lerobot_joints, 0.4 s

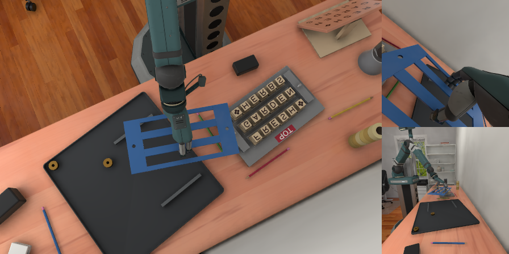R joints -70 38 105 -1 -6, 250 565 894, 7 -1 -100, 25 97 1, 68, tips 15 6 125, 21 89 126, 4 90 125. Torso joints 637. Base. Camera 316 768 1849, -10 -22 -97, -90 44 0
{"j1.pos": -70.4, "j2.pos": 38.2, "j3.pos": 105.2, "j4.pos": -1.0, "j5.pos": -6.4, "grip.pos": 71, "thumb_x.pos": 14.9, "thumb_y.pos": 6.0, "thumb_z.pos": 124.6, "index_x.pos": 20.7, "index_y.pos": 89.1, "index_z.pos": 125.6, "middle_x.pos": 3.9, "middle_y.pos": 89.6, "middle_z.pos": 125.5, "t1.pos": 636.8, "forward.pos": 0.0, "left.pos": 0.0, "turn_left.pos": 0.0}

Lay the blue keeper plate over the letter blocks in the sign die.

{"j1.pos": -75.9, "j2.pos": 27.8, "j3.pos": 106.6, "j4.pos": 7.9, "j5.pos": -12.9, "grip.pos": 56, "thumb_x.pos": 16.0, "thumb_y.pos": 33.7, "thumb_z.pos": 121.3, "index_x.pos": 20.6, "index_y.pos": 71.7, "index_z.pos": 124.8, "middle_x.pos": 4.1, "middle_y.pos": 79.0, "middle_z.pos": 124.4, "t1.pos": 636.9, "forward.pos": 0.1, "left.pos": 0.0, "turn_left.pos": 0.0}
